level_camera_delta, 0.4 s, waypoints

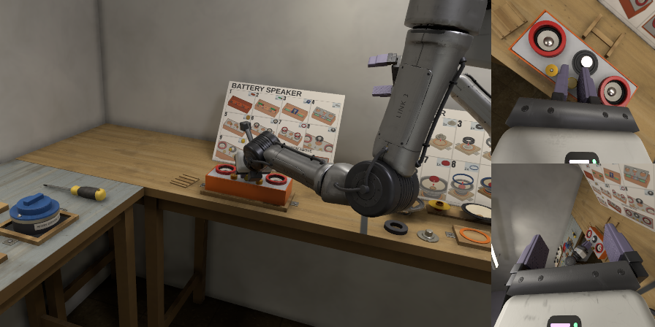R 385 157 1131, -87 21 44, 40 83 38, 94. L 37 430 1019, -17 65 75, 98 0 21, 18. Base. Camera 519, 3 37 93, 100 -7 0

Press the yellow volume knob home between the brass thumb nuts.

R500500500500500500500 L500500500500501499515 B500500500
